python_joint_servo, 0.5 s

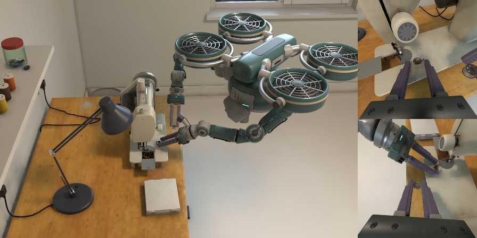R joints 75 97 -84 134 -96 40 2, 328 -234 117, 54 40 -74, 60 -80 0, 19. L joints 53 -11 -65 61 -135 37 -3, 425 -226 71, 39 -76 -52, -89 -46 0, 34. Torso joints 445. Camera 1572 931 1396, -60 -54 -59, -68 74 0
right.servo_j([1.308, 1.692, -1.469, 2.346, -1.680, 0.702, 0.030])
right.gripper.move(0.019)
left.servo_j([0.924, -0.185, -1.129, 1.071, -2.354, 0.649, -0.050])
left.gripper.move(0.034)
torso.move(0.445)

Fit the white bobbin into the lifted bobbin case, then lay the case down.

right.gripper.move(0.000)
left.servo_j([0.931, -0.218, -1.135, 0.996, -2.327, 0.613, -0.089])
left.gripper.move(0.000)
